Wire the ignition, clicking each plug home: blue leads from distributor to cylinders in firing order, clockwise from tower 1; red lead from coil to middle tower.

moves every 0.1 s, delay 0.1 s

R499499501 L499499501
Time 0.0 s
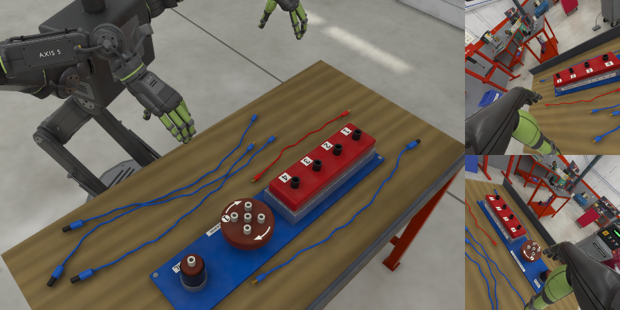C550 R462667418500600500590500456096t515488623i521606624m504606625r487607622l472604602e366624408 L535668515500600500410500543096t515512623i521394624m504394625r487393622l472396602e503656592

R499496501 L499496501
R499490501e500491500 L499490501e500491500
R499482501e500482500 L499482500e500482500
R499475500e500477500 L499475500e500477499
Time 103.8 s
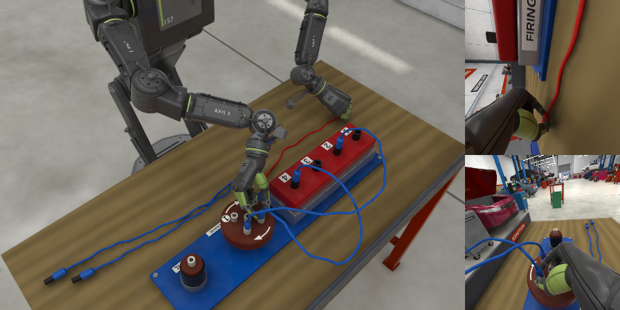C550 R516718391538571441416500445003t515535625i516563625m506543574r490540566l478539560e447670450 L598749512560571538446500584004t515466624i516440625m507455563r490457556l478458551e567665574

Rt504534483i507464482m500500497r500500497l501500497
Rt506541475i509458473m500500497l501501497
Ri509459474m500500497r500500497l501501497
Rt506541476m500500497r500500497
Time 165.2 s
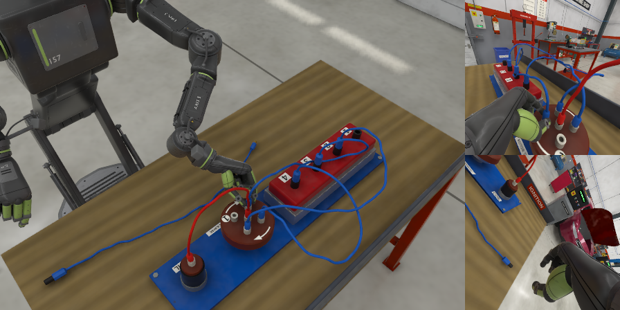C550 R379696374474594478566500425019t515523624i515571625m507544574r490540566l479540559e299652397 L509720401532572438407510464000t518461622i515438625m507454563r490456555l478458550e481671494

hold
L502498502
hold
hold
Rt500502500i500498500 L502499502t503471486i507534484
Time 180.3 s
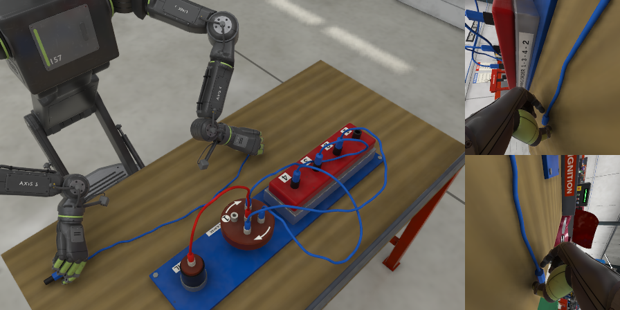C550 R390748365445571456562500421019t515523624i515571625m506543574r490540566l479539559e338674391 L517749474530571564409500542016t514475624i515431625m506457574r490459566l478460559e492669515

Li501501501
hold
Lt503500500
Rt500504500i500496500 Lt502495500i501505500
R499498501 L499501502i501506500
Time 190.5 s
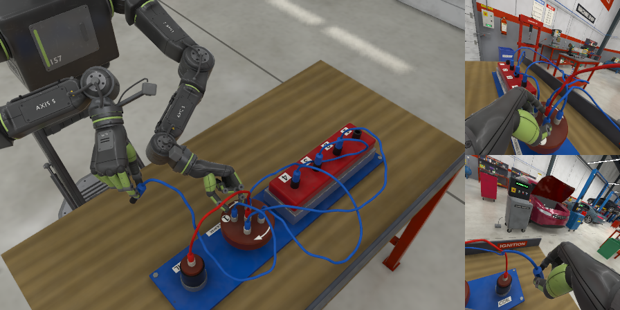C550 R449674376532592479491481402006t516532624i516560625m507545563r490543556l478542551e364651393 L499712395538565434409513461017t516474623i515430625m506455565r490458559l478459554e475678491

R505504503500501498500 L493470521514512498500t499501501m500500506r500503504l501502505
R506505502500501498500 L492467528515512498500m500500505r500502504l500500503
R506505502500501498500 L492468535516512498500i500501500m500501504l500500503e524474525
R506505502500501497500 L492470539515512498500m500501503r500500502
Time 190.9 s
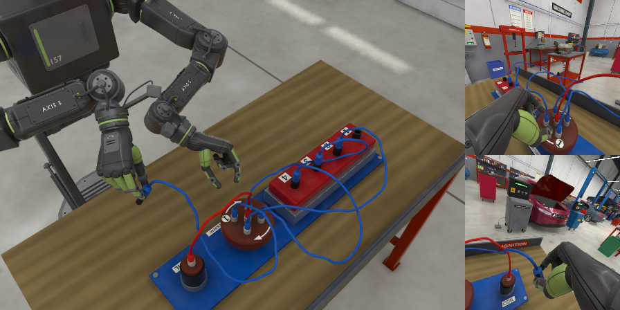C550 R452676377533592479489481402006t516532624i516560625m507545563r490543556l478542551e366653393 L495699407529578445404523482017t515475624i515431625m507456573r490460563l478460558e485669500

R506506502500501496500 L493473543515512498500r500500502
R505506502500502496500 L495477545516513499500l501500501
R505506502500502497500 L497481547516513499500r500500502
R505506502500501497500 L499485548515512498500e514481539
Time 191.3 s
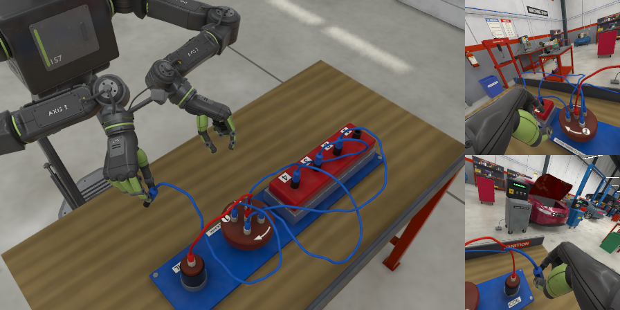C550 R455679377538590478486482403006t516532624i516560625m507545563r490543556l478542551e367655394 L493690427522589459404526506017t515475624i515431625m507457574r490460565l479461559e493661516

R505507502501501496500 L501489549515512498500
R505506501501502496500 L503493549516512498500
R505506501500502497500 L505496549516512498500
R505506501500501497500 L506499548515512499500
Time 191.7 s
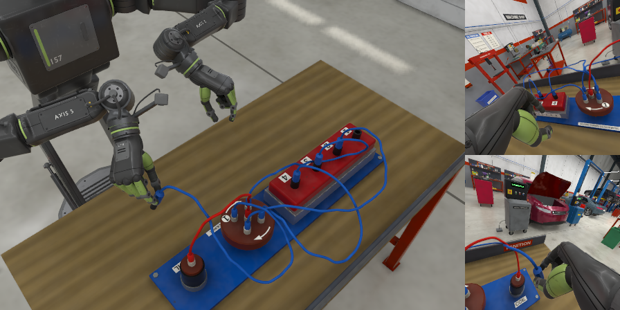C550 R458682377541588478483484403005t516532624i516560625m507545563r490543556l478542551e369658395 L494687448519595476408526529017t515475624i515431625m507457574r490460566l479461560e498655535

R505507501500501496500 L508502546515513499500
R504506501500502496500 L509504543516513498500
R504506501501502497500 L509506539516512498500
R504505501501501498500 L509508535515512498500
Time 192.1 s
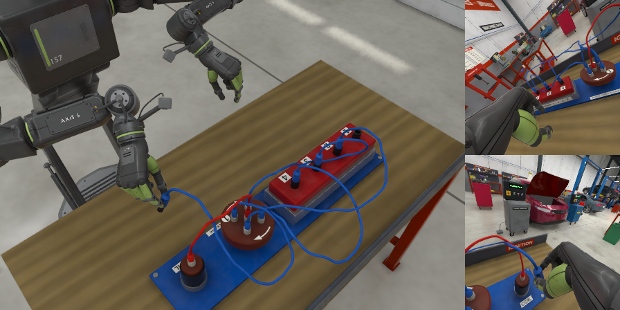C550 R460685378545586477480485403005t516532624i516560625m507545563r490543556l478542551e370660396 L498688466519598493415520548017t515475624i515431625m507457574r490460566l479461560e497653551

R503505501500501498500 L510509529515512498500e494496528
R502504500500501497500 L509509525515512498500
R501503500 L508508520515512498500
R501503500 L506508517513511498500
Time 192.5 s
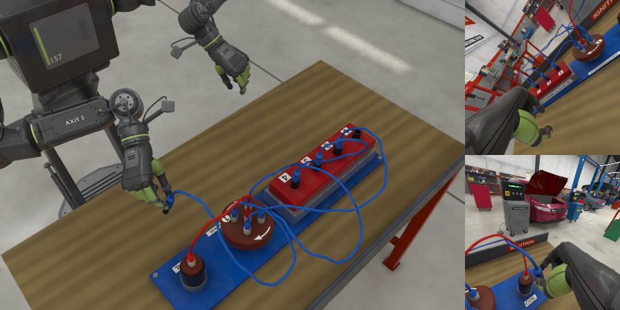C550 R462688378547585477478486403005t516532624i516560625m507545563r490543556l478542551e371662397 L503693480522597514427507568017t515475624i515431625m507457574r490460566l479461560e494652565

R501502500500500499500 L505506513510508498500
R500501501 L504505511507505499500
R499500501 L503503507504503500500
L501501504
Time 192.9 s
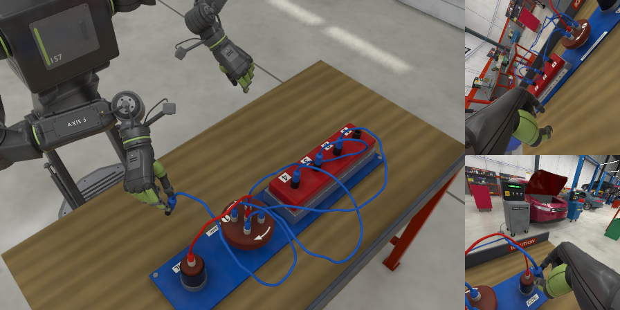C550 R463689378548585477478486403005t516532624i516560625m507545563r490543556l478542551e371663397 L506696485525594522434500575017t515475624i515431625m507457574r490460566l479461560e492652568

R499499500
hold
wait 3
R498499500
R497499500 L498498500
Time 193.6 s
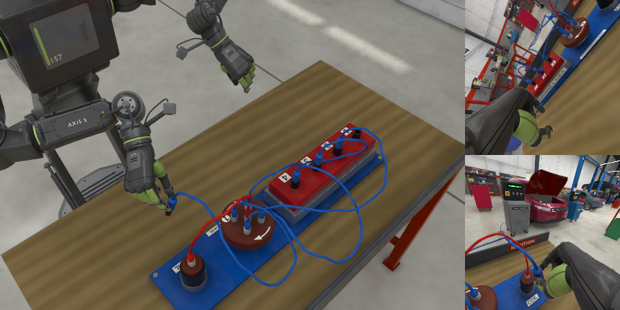C550 R463689378548585477478486403005t516532624i516560625m507545563r490543556l478542551e372663397 L506696486525594522434500575017t515475624i515431625m507457574r490460566l479461560e492652569

hold
hold
hold
L498499500 B500501500
B500506500
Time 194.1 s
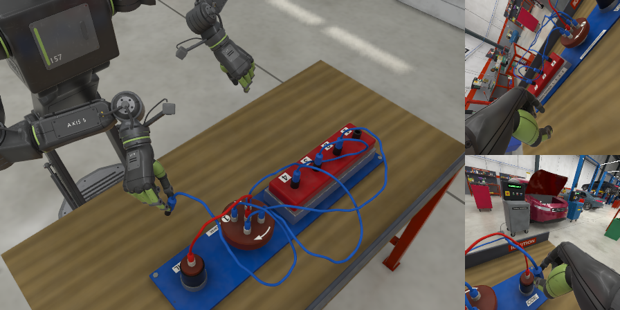C550 R463689378548585477478486403005t516532624i516560625m507545563r490543556l478542551e371663397 L506696486525594522434500575017t515475624i515431625m507457574r490460566l479461560e492652569

B501512500
B502518500
L502500502 B502524500
B502531500
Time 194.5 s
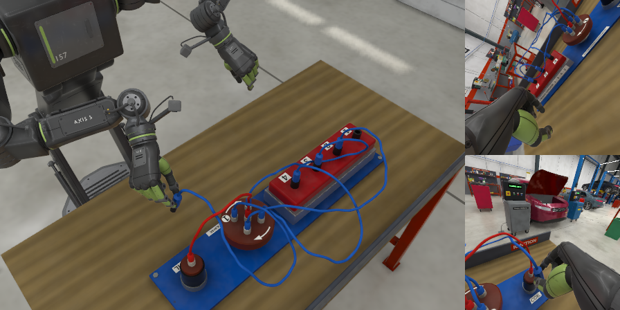C550 R468689382548585477478487403005t516532624i516560625m507545563r490543556l478542551e377663401 L511696489525594523434500575017t515475624i515431625m507457574r490460566l479461560e498652573

B503536500
B503540500
B503545500
B504549500
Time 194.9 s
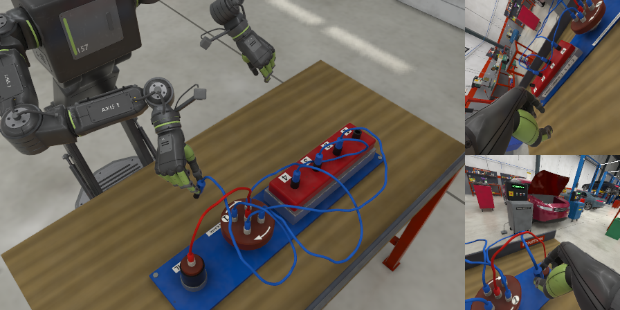C550 R482689392548585477478486403005t516532624i516560625m507545563r490543556l478542551e391663412 L525696500525594523434500575017t515475624i515431625m507457574r490460566l479461560e512652584

Rt501529487 B504553500
B504556500
B505559500
B505560500
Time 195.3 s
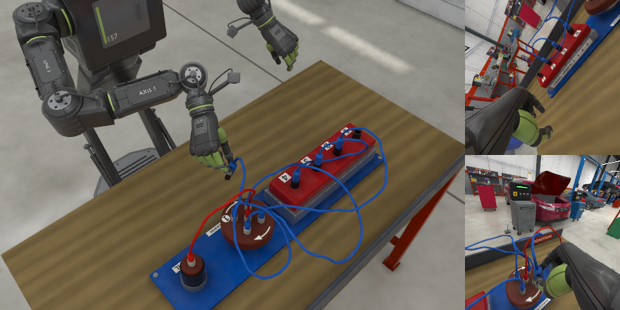C550 R499689405548585477478486403005t516532624i516560625m507545563r490543556l478542551e405663422 L542696513525594522434500575017t515475624i515431625m507457574r490460566l479461560e526652594

B505562500
B505562500
B505563500
B504562500
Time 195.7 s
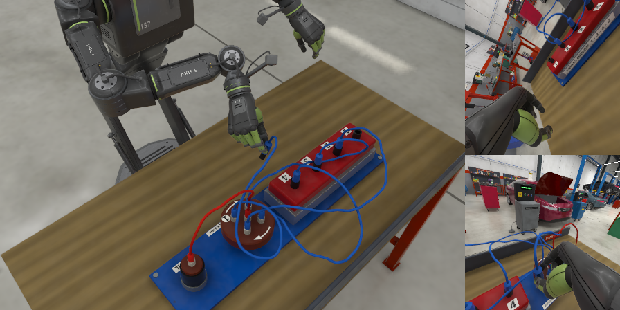C550 R524689424548585477478486403005t515533624i516560625m507545563r490543556l478542551e432663443 L567696531525594522434500575017t515475624i515431625m507457574r490460566l479461560e553652614

B504561500
B505559500
B505557500
B504554500
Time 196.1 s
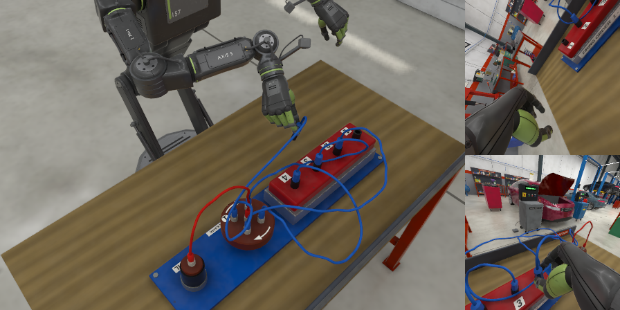C550 R545689440548585477478486403005t515533624i516561625m507545563r490543556l478542551e453663458 L587696547525594522434500575017t515475624i515431625m507457574r490460566l479461560e574652630

B504550500
B503546500
B503541500
B503537500
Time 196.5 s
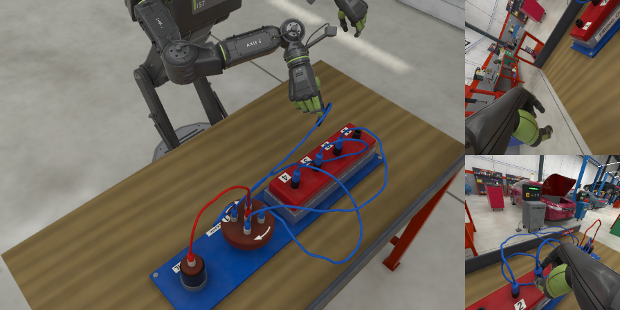C550 R561689452548585477478486403005t515533624i516561625m507545563r490543556l478542551e469663471 L604696560525594522434500575017t515475624i515431625m507457574r490460566l479461560e590652642

B503532500
B502526500
B501519500
B501513500
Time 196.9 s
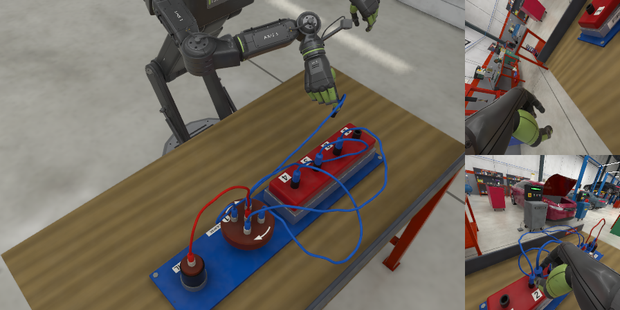C550 R571689459548585477478486403005t515533624i516561625m507545563r490543556l478542551e478663478 L614696567525594522434500575017t515475624i515431625m507457574r490460566l479461560e600652649

Rt502528489i505471486 B501508500
hold
hold
hold
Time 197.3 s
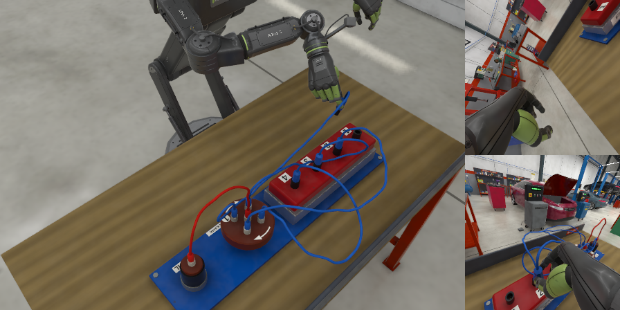C550 R572689460548585477478486403005t515532624i516560625m507545563r490543556l478542551e480663479 L615696567525594522434500575017t515475624i515431625m507457574r490460566l479461560e601652650

hold
hold
hold
hold
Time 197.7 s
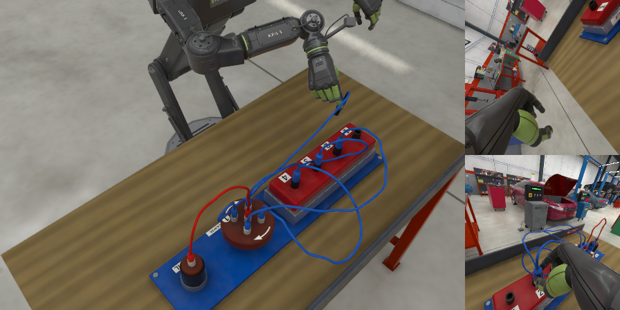C550 R572689460548585477478486403005t515532624i516560625m507545563r490543556l478542551e480663479 L615696568525594522434500575017t515475624i515431625m507457574r490460566l479461560e601652651

hold
R502498500500500499500
R509498501500501498500
R520506503501503495500
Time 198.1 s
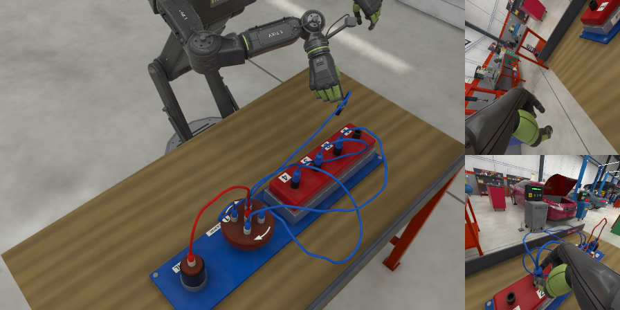C550 R574689460549584477477487404005t515532624i516560625m507545563r490543556l478542551e482663480 L615696568525594522434500575017t515475624i515431625m507457574r490460566l479461560e601652651

R528515505501504491500
R531523505501506487500 L499499500
R529527505501507486500t503528488
R519527504501506488500e515517516
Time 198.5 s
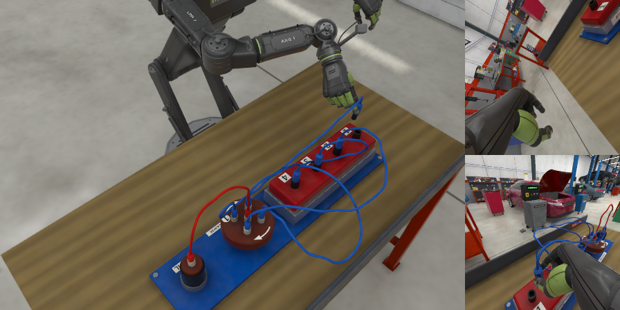C550 R588698462560576474467493406005t515532624i516561625m507545563r490543556l478542551e491670488 L615696568525594522434500575017t515475624i515431625m507457574r490460566l479461560e601652651

R509524502501504490500e507514510
R502517500
R499511500500501498500
hold
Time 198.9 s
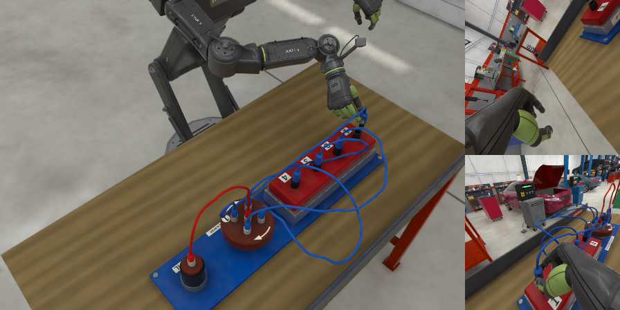C550 R591706462565570472463497407005t516532624i516561625m507545563r490543556l478542551e493675490 L615696567525594522434500575017t515475624i515431625m507457574r490460566l479461560e601652651

hold
R498499501
hold
R498499500
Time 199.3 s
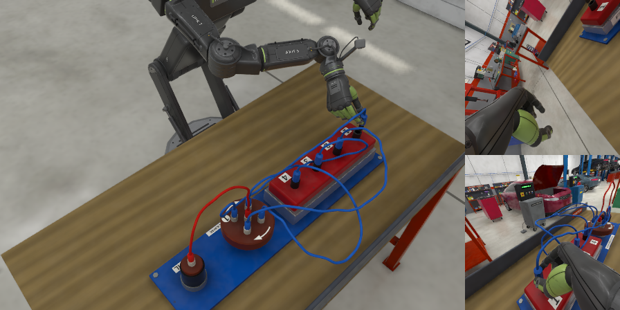C550 R591707462565570472463497407005t516532624i516561625m507545563r490543556l478542551e493675491 L615696568525594522434500575017t515475624i515431625m507457574r490460566l479461560e601652651

hold
R498499500501500502500
R498500500501500504500
R497500500501500505500
R497501500500500505500
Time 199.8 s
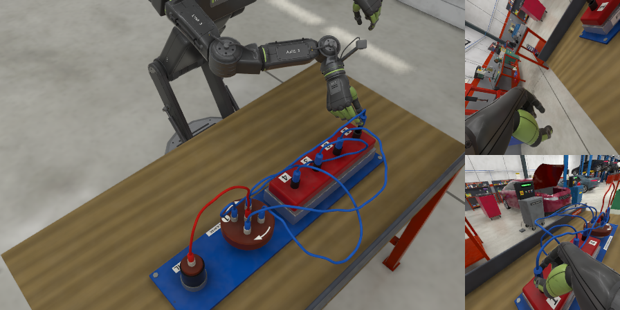C550 R590708462562574473463497407005t516532624i516561625m507545563r490543556l478542551e494675491 L615696568525594522434500575017t515475624i515431625m507457574r490460566l479461560e601652651

R498502500500500503500
R498504501
R498505500
R498505500
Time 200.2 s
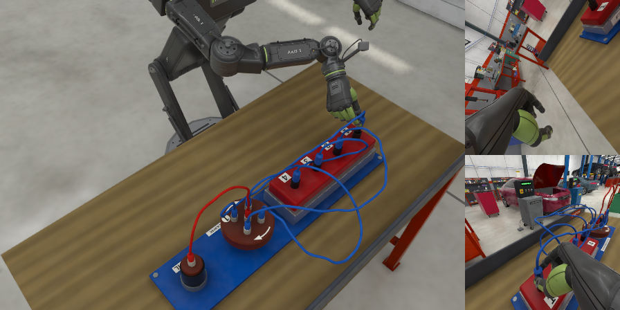C550 R590710462560575473463496407005t516532624i516561625m507545563r490543556l478542551e494675492 L615696568525594522434500575017t515475624i515431625m507457574r490460566l479461560e601652651

R499503500
hold
hold
R498499500
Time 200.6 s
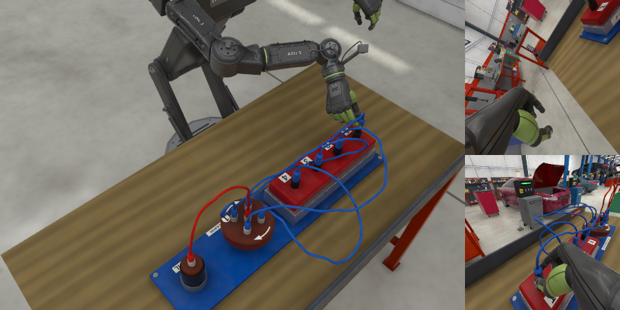C550 R590711462560575473463496407005t516532624i516561625m507545563r490543556l478542551e494676492 L615696567525594522434500575017t515475624i515431625m507457574r490460566l479461560e601652651

R498503501t505539480i508461477
R498508501t505541477i508459474
R498510501t505543476i509457473
R499513501
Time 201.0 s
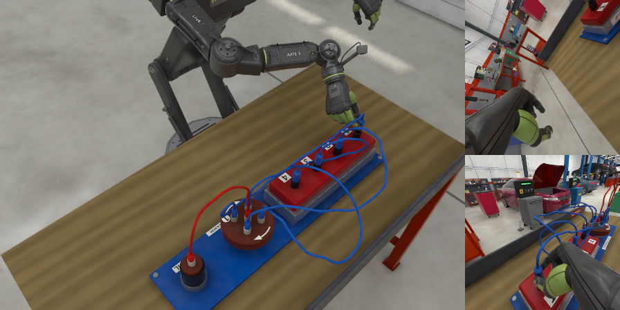C550 R590713462560575472463496407004t517534623i516561625m507545563r490543556l478542551e494677492 L615696568525594522434500575017t515475624i515431625m507457574r490460566l479461560e601652651

R500514501
R499516502t503539478i510454471
R499519501
R500522501t503539477i510453472
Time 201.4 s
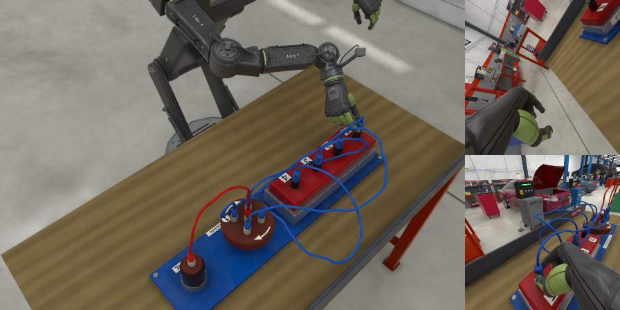C550 R590714462561574471463495407002t519537623i516564626m507545563r490543556l478542551e495678493 L614696568525594522434500575017t515475624i515431625m507457574r490460566l479461560e601652650

hold
R499521501e502503503
hold
R497520500
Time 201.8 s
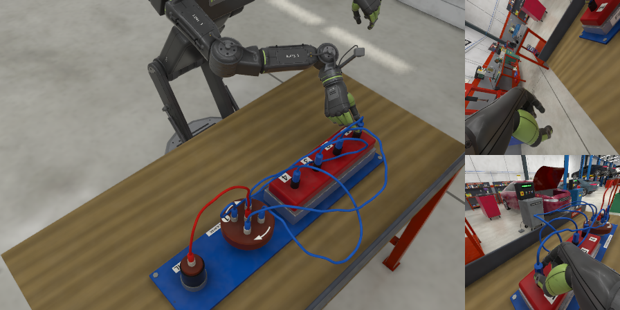C550 R590714463561573471463494407001t520539622i516566626m507545563r490543556l478542551e495678493 L614696568525594522434500575017t515475624i515431625m507457574r490460566l479461560e601652650

R498520499
hold
R499520499
hold
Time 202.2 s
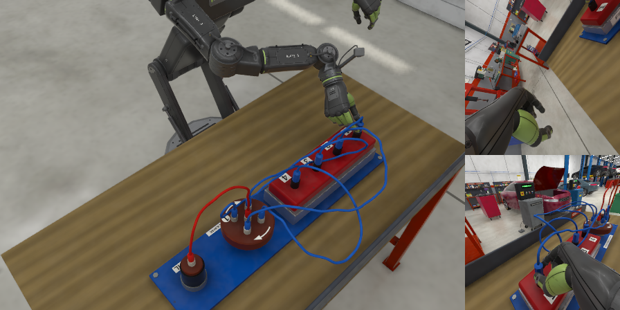C550 R590714463561573471463494407001t520539622i516566626m507545563r490543556l478542551e495678493 L614696568525594522434500575017t515475624i515431625m507457574r490460566l479461560e601652650

hold
R500520500
R501520501
R501520501
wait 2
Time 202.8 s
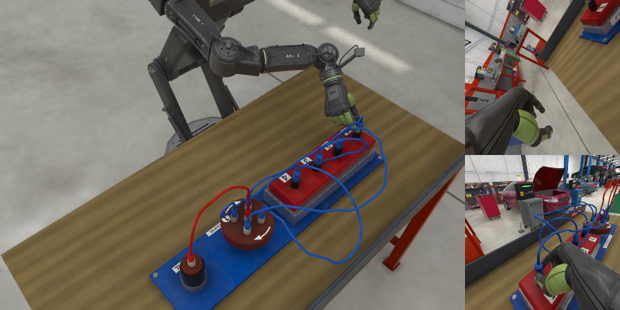C550 R590714463561573470463493407001t520540622i516566626m507545563r490543556l478542551e495678493 L614696568525594522434500575017t515475624i515431625m507457574r490460566l479461560e602652650

R502520502
R503520503
R503520504t502535479
R502520504
R500520503
